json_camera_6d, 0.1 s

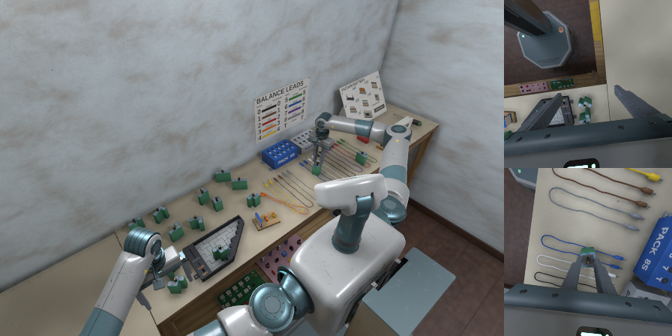R 368 -39 1523, 5 75 66, -71 -44 54, 30. L -257 380 850, 5 75 66, -80 43 -43, 128. Base. Camera 1093, -5 -75 -66
{"right": {"position": [0.368, -0.039, 1.523], "rotation": [-0.698, 0.498, -0.514, -0.715, -0.439, 0.544], "gripper": 0.030}, "left": {"position": [-0.257, 0.380, 0.850], "rotation": [0.602, 0.508, -0.615, -0.797, 0.429, -0.426], "gripper": 0.128}, "base": [0.000, 0.000, 0.000]}

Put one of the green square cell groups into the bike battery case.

{"right": {"position": [0.368, -0.030, 1.531], "rotation": [-0.698, 0.499, -0.514, -0.715, -0.439, 0.544], "gripper": 0.000}, "left": {"position": [-0.257, 0.380, 0.850], "rotation": [0.602, 0.509, -0.615, -0.797, 0.428, -0.426], "gripper": 0.128}, "base": [0.000, 0.000, 0.000]}
